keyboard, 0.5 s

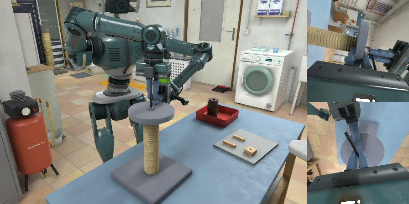R -6 267 748, -4 100 1, 94 4 -35, 9. L 4 314 763, -34 0 -94, 0 -100 0, 18. Base. Camera 587, 0 36 93, 100 1 0

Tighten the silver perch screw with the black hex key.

R> a7 f1 w2 q12 x9 L> x18
